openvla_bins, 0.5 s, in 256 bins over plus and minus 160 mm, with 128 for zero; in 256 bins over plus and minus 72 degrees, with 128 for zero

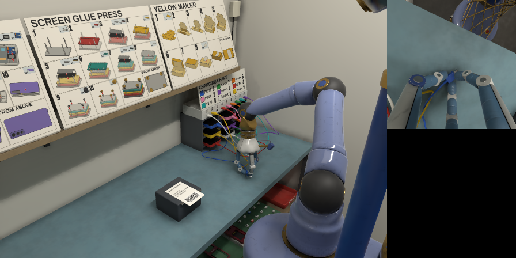R 224 174 1306, 5 97 25, -78 20 -60, 16, tips 0 -17 146, 13 8 145, -13 9 146. Base. Camera 759, 0 -89 -45

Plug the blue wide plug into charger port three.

125 133 119 129 139 134 1 128 128 128 128 128 128 128 128 128 128 128 128
